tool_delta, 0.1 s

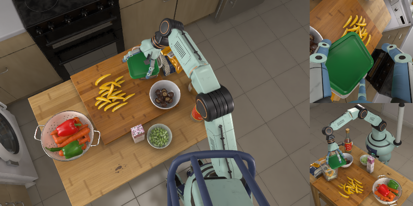R -35 1041 569, -55 83 -13, -59 -27 76, 140, tips 0 -85 146, 55 32 149, -73 46 145. Camera 1294, 4 94 33, 100 -4 0

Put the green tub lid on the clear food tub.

R467520497499499500485t500508503i501501500m507491504
